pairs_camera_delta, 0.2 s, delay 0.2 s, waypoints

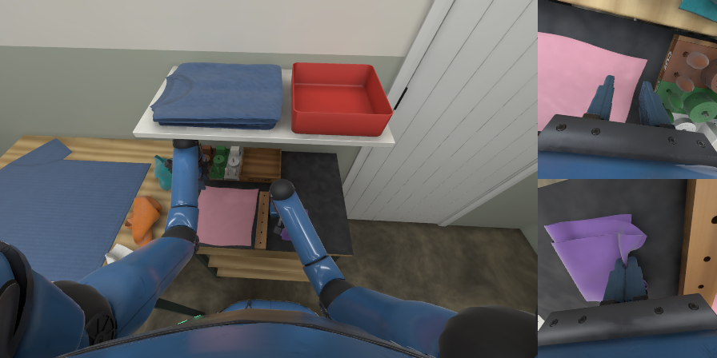R 65 167 835, 12 58 80, -99 2 13, 5. L -267 13 878, 0 58 81, 5 -81 58, 38. Head 3 54. Camera 794, 0 -58 -81

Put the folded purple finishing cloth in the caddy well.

R: position x=+0 y=-2 z=-3 rotation rx=-0.3 ry=+0.0 rz=-0.1 grip=-1 | L: position x=+0 y=-1 z=+0 rotation rx=+0.4 ry=+0.0 rz=+0.0 | head pan=+0.1 tilt=+0.0
